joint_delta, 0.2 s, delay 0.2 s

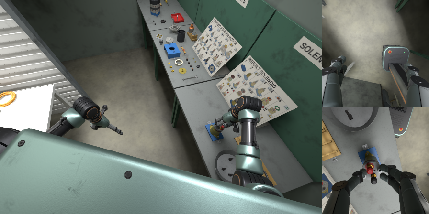R joints 13 5 85 11 -100 -103, 486 -250 945, -2 10 -100, -24 97 10, 29, tips 0 -29 150, 12 17 147, -12 17 147. L joints -27 45 123 39 -88 113, 294 359 980, 0 0 -100, 0 -100 0, 126, tips 0 75 145, 12 -74 147, -12 -74 147. Torso joints 915. Base. Camera 119 17 1660, 49 12 -86, 25 -97 0

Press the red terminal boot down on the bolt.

R498498503499499501486t500514495i500500500m500500500 L500499498500502499500 B500500500
